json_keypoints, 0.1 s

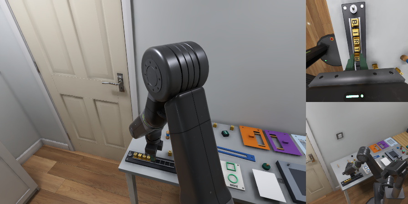R 226 393 852, 0 -1 -100, 86 50 0, 14. Base. Camera -107 65 1506, 58 58 -57, 71 -71 0
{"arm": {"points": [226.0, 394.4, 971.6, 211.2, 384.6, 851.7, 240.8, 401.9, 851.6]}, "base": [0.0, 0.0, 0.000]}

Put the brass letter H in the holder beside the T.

{"arm": {"points": [226.0, 392.4, 970.1, 217.2, 387.5, 850.1, 234.7, 397.7, 850.1]}}
